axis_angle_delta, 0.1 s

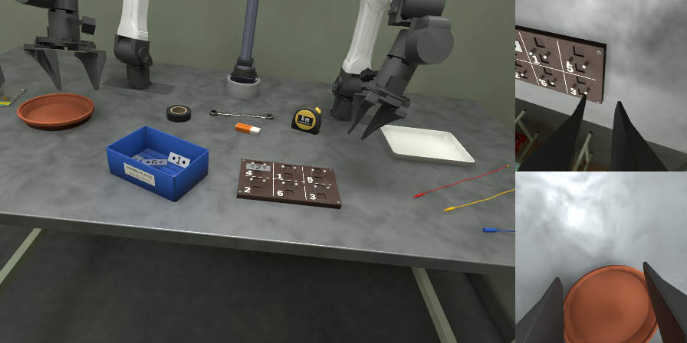R 345 -308 910, 32 6 -94, 80 -54 24, 75. L 359 283 906, 35 -28 -90, 9 96 -26, 28. Camera 1008 119 1228, -82 -3 -58, -12 99 11

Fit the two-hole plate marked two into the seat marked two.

left position: 0.4 -1.5 -0.2; rotation: 0.07 -0.28 -0.96 7.5
